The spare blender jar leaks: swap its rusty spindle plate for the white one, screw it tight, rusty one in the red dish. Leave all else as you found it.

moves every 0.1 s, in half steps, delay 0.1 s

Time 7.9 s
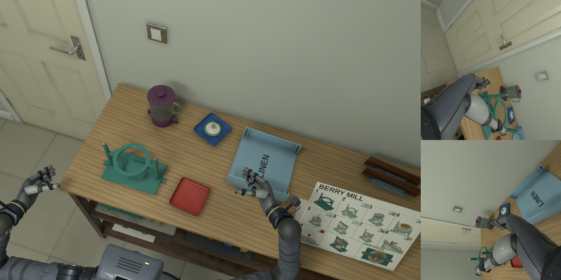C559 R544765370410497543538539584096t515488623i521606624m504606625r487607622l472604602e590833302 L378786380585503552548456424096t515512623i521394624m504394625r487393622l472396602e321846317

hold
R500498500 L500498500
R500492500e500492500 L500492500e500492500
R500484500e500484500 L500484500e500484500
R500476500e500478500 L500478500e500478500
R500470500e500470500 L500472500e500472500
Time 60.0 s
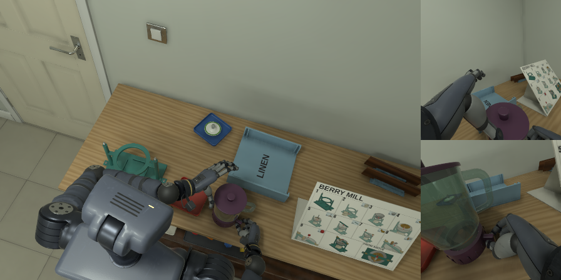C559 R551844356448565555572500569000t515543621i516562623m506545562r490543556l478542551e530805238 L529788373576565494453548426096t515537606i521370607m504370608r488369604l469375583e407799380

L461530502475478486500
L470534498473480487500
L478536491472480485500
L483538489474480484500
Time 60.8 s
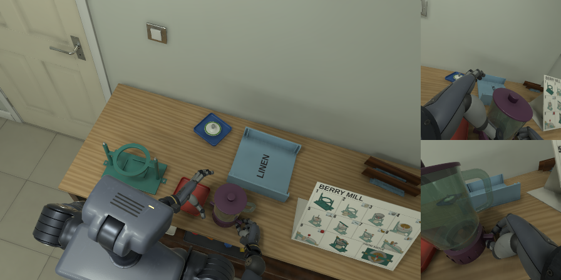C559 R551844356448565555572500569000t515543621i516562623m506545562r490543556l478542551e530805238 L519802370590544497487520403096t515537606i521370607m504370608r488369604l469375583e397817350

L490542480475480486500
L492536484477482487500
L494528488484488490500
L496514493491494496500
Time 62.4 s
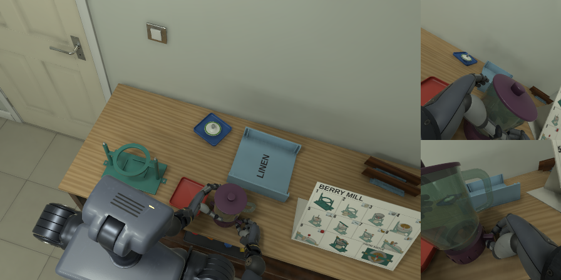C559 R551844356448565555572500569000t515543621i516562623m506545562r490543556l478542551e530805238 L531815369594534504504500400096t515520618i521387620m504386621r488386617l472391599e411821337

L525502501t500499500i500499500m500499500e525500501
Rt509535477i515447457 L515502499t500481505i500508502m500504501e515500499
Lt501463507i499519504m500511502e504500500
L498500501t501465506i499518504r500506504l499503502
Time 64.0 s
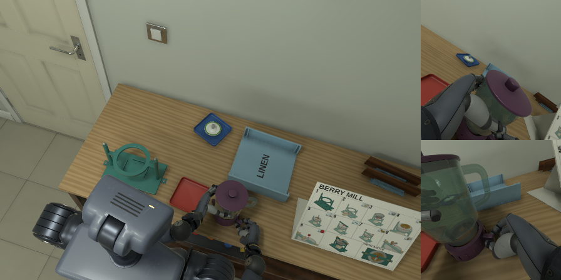C559 R551844356448565555572500569000t516542622i516562623m506545562r490543556l478542551e530805238 L536811369593534513514500401096t515511623i521390622m504392623r487394622l472396602e418821334

L499470498502500495500e503498510
L500482500t501446496i500540505m501519502e502498504
L500494500501500497500e501500502
hold
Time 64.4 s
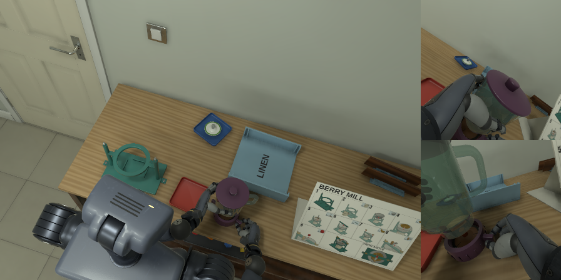C559 R551844356448565555572500569000t516542622i516562623m506545562r490543556l478542551e530805238 L536806369594531514514500401096t515510623i521389621m504391623r487394622l472396602e419820336

hold
Rt505529484i510456472 L482498500500508500500
Rt502510496i503483494 L462498501500516500500
Rt500499500i500501500 L439498504500524500500
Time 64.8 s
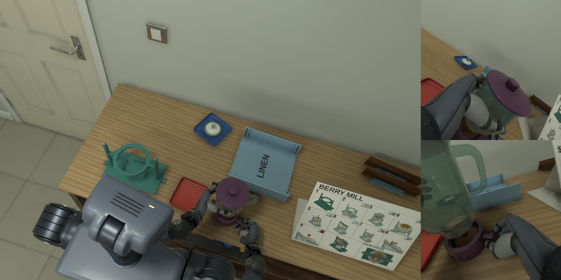C559 R551844356448565555572500569000t515541622i516561623m506545562r490543556l478542551e530805238 L533807369595531510510501401096t515510623i521389621m504391623r487394622l472396602e413821338

Rt500500499i499504500 L424498505499532498500t502447496i499542505r500510502e391482567
Rt500500499i499505500 L417498505501536497500e379464580
R500496500t501498499i500504500 L419500504502536499500e378450578
R508488494 L420500503502536499500
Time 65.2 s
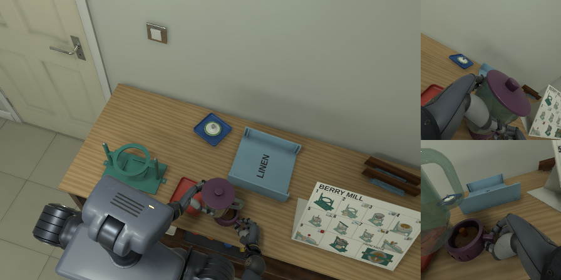C559 R551844356448565555572500569002t515538622i515565623m507545562r490543556l478542551e530805238 L517807369595530488487501401096t515510623i521389621m504391623r487394622l472396602e388814354

R517478485t500497500i500501500m500500501 L420498503500536500500
R526464476t500491502i500501501m500499505r500499502l500500503 L419498504500536500500
R527452477499496498500t499490502m500498507r500498506l501498505 L419498504500538500500t501448497r500511502
R503450505495488496500i500500502m500498507r500499504l501496504 L420500503500538500500
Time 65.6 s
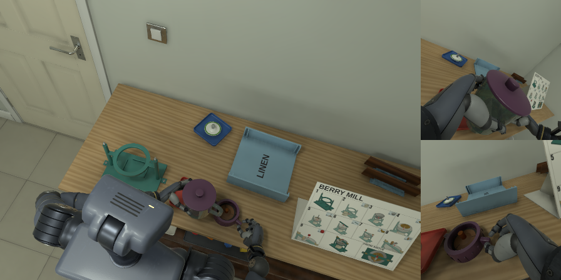C559 R555838353448565555572500569009t516532623i515567624m507544565r490542557l478542553e535800234 L500807369588531463461501408096t515510623i520389621m504391623r487394622l472396602e366796366

R475452538494480492500t500496501i500500501m500500506r500497504l501498504 L421500504500536500500
R457460556493476490500t500498501m500501504r500498504l500499504 L422500506500536500500
R452468556490476489500m500501503 L425500507500534500500
R462478544494480492500 L440500506500526500500t500449497i500543505
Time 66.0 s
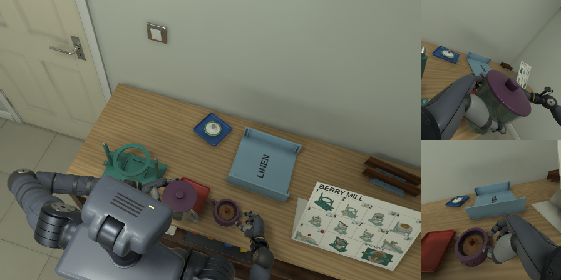C559 R549829360444571544561499579015t515526624i515568625m507543573r490539563l478539558e544804244 L482806368575531441438501422096t515510623i520389621m504391623r487394622l472396602e353772376

R474484529495488496500r500501501 L459500503500518500500
R489492513498494496500r500501501 L479500499500510500500
R496498502i500501500r500501501
Rr500500501 L500500500
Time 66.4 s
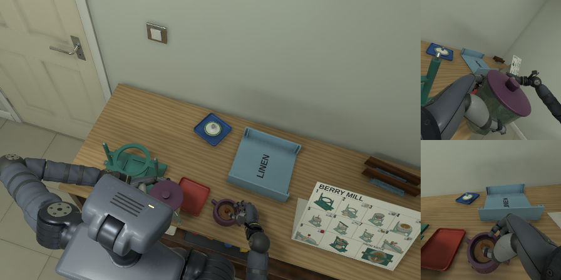C559 R545826366444574537555499584015t515526624i515568625m507543574r490540565l478539559e547805249 L474806369568531433429502429096t515510623i521389621m504391623r487394622l472396602e351764378

Rr500500501
R498502501
R491514505 Lt500450497i500544504r501511502
R487528509
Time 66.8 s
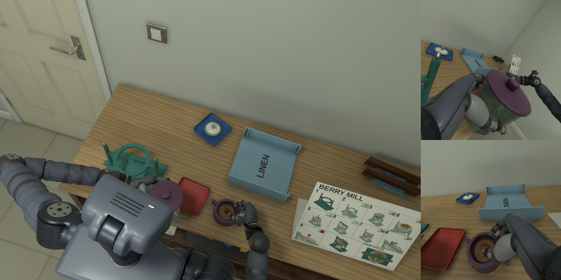C559 R544827366444574537555499584016t515526624i515569625m507543574r490540566l478539560e546806249 L474806369568531433429501429096t515510623i521389621m504391623r487394622l472396602e351764378

R483536511
R483538511
R487534509
R491526505
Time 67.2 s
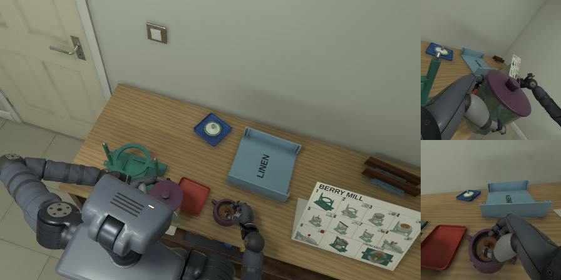C559 R541835368444574537555500584016t515526624i515569625m507543574r490540566l478539560e542808250 L474806369568531433429501429096t515510623i521390621m504391623r488394622l472396602e351764378

R496514502
hold
Li500545504r500512503
Rt500505500i500497500
Ri500496500
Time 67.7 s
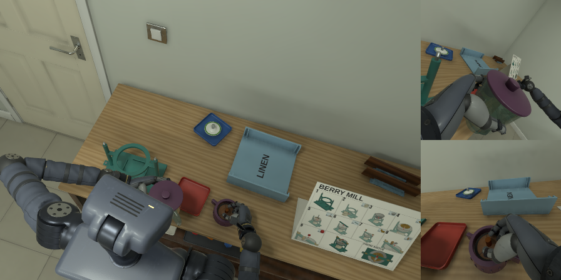C559 R540837368444574537555499584015t515526624i515569625m507543574r490540566l478539560e542809251 L475806369568531433429501429096t515510623i521390621m504391623r488394622l472396602e351764378

R499500498t500505500
Rt500505500i500496500
Rt500505500i500496500
R500500500t500505500i500496500
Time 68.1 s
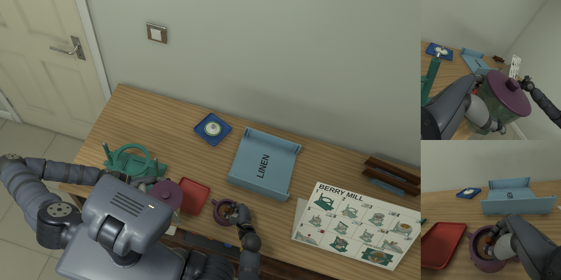C559 R540837368444574537555499584007t515532625i516564625m507543574r490540566l478539560e542809250 L475806369568531433429501429096t515510623i521390621m504391623r488394622l472396602e351764378

Rt500505500i500496500
Rt500500499
Rt500504499i500496499 Lt501450497i499546504
Rt500509497i501492497m500500498r500500498l501501498
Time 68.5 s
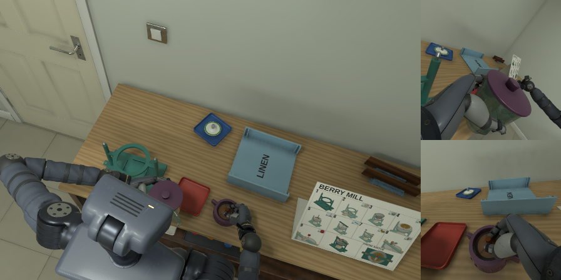C559 R540837368444574537555499584003t515534625i515561626m507543574r490540566l478539560e542809251 L475806369568531433429501429096t515510623i521390621m504391623r488394622l472396602e351764378

Rt501513496i502490496m500500497r500500497
Rm500500497r500500497l501501497
Ri502490497m500500497r500500497
Rm500500497r500500497l500500498
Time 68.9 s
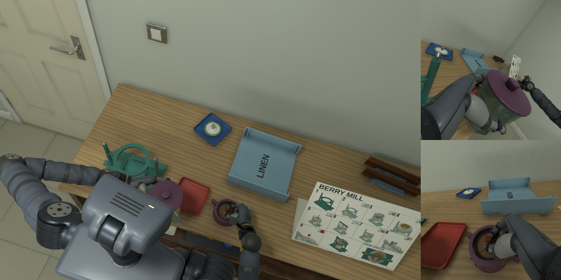C559 R540837368444574537555499584001t515536624i516561625m507544570r490540563l479540556e542809251 L475806369568531433429501429096t515510623i521390621m504391623r487394622l472396602e351764378

Ri501489497m500500497r500500497l500500498
hold
R500498500m500500497r500501497l500501498
R500488500
R502474499m500500497r500501497l500501498
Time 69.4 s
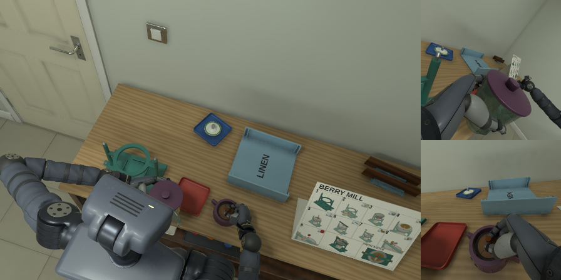C559 R540837368444574537555500584001t515536624i515561625m507544566r490540559l478541554e542809251 L475806369568531433429501429096t515510623i521390621m504391623r487394622l472396602e351764378

R500466500
R500462500m500501498r500501498l500501498
R500462500
R500466500
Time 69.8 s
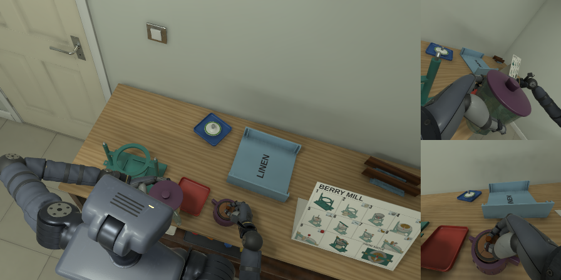C559 R540830368444574537555499584002t515536624i515561625m507544564r490541556l478542551e543808251 L475806369568531433429501429096t515510623i521390621m504391623r487394622l472396602e351764378

R499480498r499502499
hold
hold
R500500500
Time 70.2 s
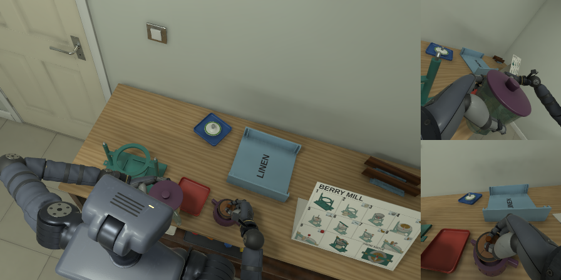C559 R540826368444574537555499584002t515536624i515561625m507545563r490543555l478542551e544808251 L475806369568531433429501429096t515510623i521390621m504391623r487394622l472396602e351764378

R500498500
R500484500
R498464501
R486446507500496500500
R470440516500492500500
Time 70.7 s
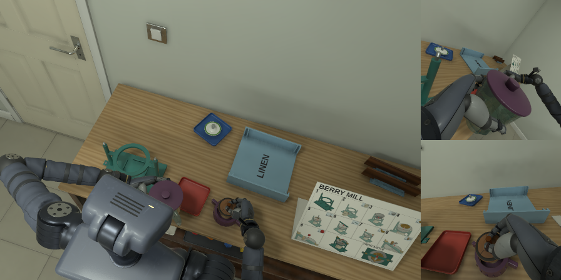C559 R539820369444574537554499584002t515536624i515561625m507545563r490543555l478542551e546808254 L475806369567531433429501429096t515510623i521390621m504391623r487394622l472396602e351764378

R445472528498484501500
R424510541498478501500
R416530546501474502500
R414534547501474502500
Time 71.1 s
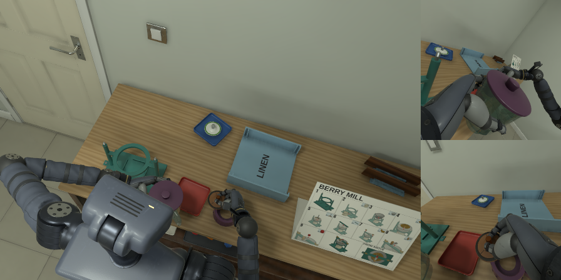C559 R524819376438574527541500591002t515536624i515561625m507545563r490543555l478542551e548812265 L475806369568531433429501429096t515510623i521390621m504391623r487394622l472396602e351764378

R413534545500476500500
R415534544500476500500
R424538539500478500500
R439544534500482500500
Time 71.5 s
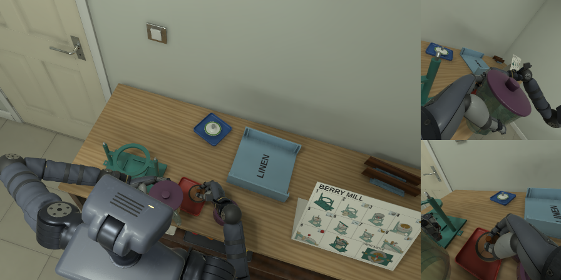C559 R506827386434574515524501597002t515536624i515561625m507545563r490543555l478542551e544816278 L474806369568531433429501429096t515510623i521390621m504391623r487394622l472396602e351764378

R464548518
R488550504e481506494
R499540498502500499500e487504489
R502526499t501508498i501491498e494500492
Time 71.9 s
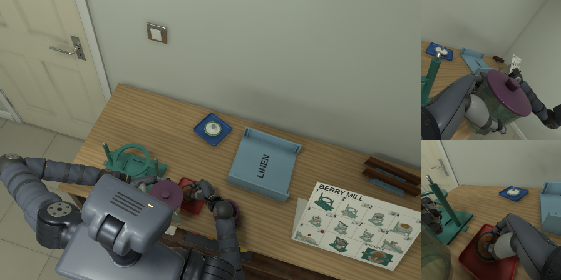C559 R501837388434574513519500598002t515536624i515561625m507545563r490543555l478542551e540818280 L475806369568531433429501429096t515510623i521390621m504391623r487394622l472396602e351764378

R502514499t500503499i500497499
Rt500499500i500501500
Rt500498500i500503500
Rt500497500i500504500
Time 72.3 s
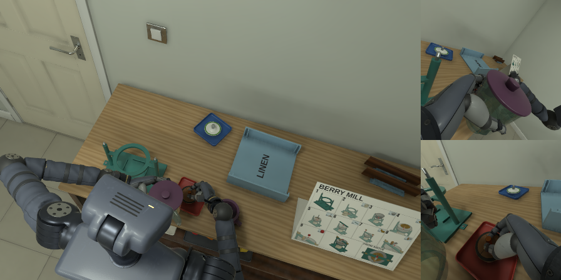C559 R501839388434574513519500598005t515534624i515563626m507545563r490543555l478542551e540818279 L474806369568531433429502429096t515510623i521390621m504391623r487394622l472396602e351764378

Rt500496500i500504500
Rt500492500i499505500m500500502r500498504l501498503
Rm500498507r500499503l500499503 Lt500449497m500518502
Ri500502500m500498508r500498506l500499504
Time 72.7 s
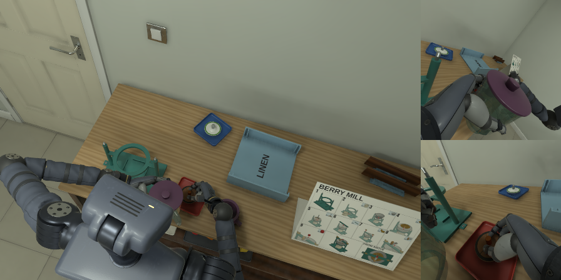C559 R501839388434574513519500598014t515527624i515568626m507544566r490542558l478541553e540818279 L475806369568531433429501429096t515510623i521390621m504391623r487394622l472396602e351764378

Rm499500506
Rm499501504l501498504
Rm500500502r500500502
Rm500500502r500500502l501499503
Rr500500502
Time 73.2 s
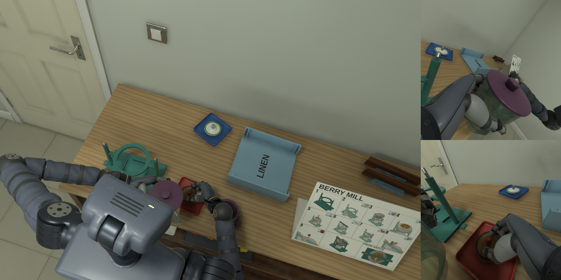C559 R501839388434574513519500598016t515526624i515569626m506543573r490541563l478539558e540818279 L475806369568531433429501429096t515510623i520390621m503391623r487394622l472396602e351764378

R502496499r500500502
R506484499r500500502
R514468497m500500501
R523452497
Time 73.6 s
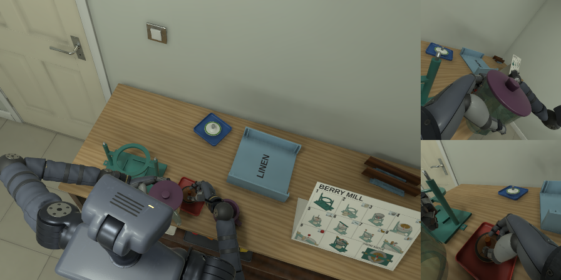C559 R503835388434574513520500598016t515526624i515569626m506543574r490540566l479539559e542817279 L474806369568531433429501429096t515510623i520390621m503391623r487394622l472396602e351764378

R529438499500504500500
R530424507501512502500
R530414514501518502500
R529408521500524500500
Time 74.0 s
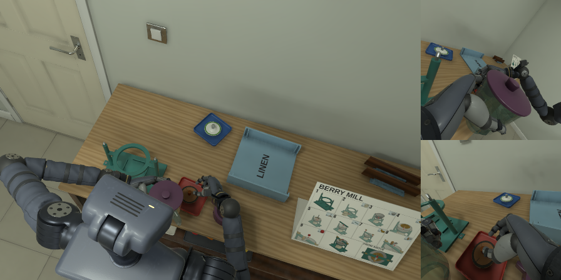C559 R509819389435573519527500596016t515526624i515569626m506543574r490540566l479539559e545816283 L475806369568531433429501429096t515510623i520390621m503391623r487394622l472396602e351764378

R528404524500526500500
R526404525501528502500
R529404526500528500500
R527404527500528500500
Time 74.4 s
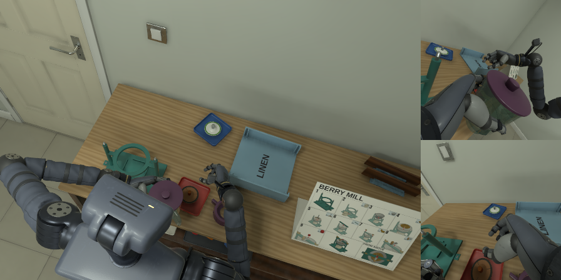C559 R515799395440573532547500589016t515526624i515569626m506543574r490540566l479539559e544816297 L475806369568531433429501429096t515510623i520390621m503391623r487394622l472396602e351764378

R526406529500528500500
R521418536501530502500
R515432542501534502500
R504458552502536499500e499472572
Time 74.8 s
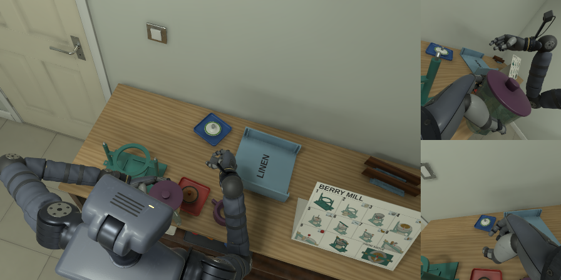C559 R521781403448573545566500575016t515526624i515569626m506543574r490540566l479539559e543811316 L475806369568531433429501429096t515510623i520390621m503391623r487394622l472396602e351764378

R494484559502536499500e502474555
R486512564500536500500e498478544
R478532567501534502500e497480538
R474548572503532501500e504478534
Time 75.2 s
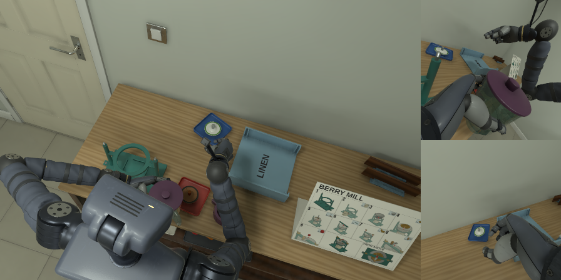C559 R518782418462572558583500555016t515526624i515569626m506543574r490540566l479539559e543806327 L475806369568531433429501429096t515510623i520390621m503391623r487394622l472396602e351764378

R476558575502532499500e510470537
R484564578502526499500e514464540
R493568578501520502500e505470536
R505570576501512502500e490484525
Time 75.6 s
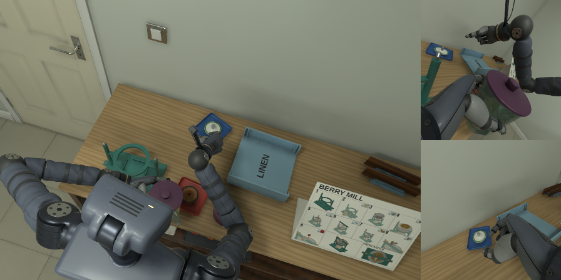C559 R515795435474572565593499538016t515526624i515569626m506543574r490540566l479539559e545799335 L474806369568531433429501429096t515510623i520390621m503391623r487394622l472396602e351764378

R514568576e483492520
R524568573501496502500e489494514
R532568571501490502500e496490513
R538568570501486502500e499484516
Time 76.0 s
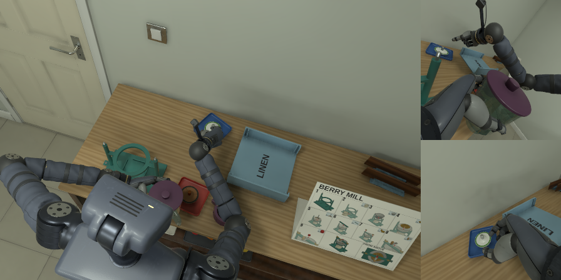C559 R520810451474571565592499539016t515526624i515569626m506543574r490540566l479539559e542797339 L474806369568531433429501429096t515510623i520390621m503391623r487394622l472396602e351764378

R539566568501486502500e498480521
R537564564501486502500
R533558560500486500500
R526542545500490500500
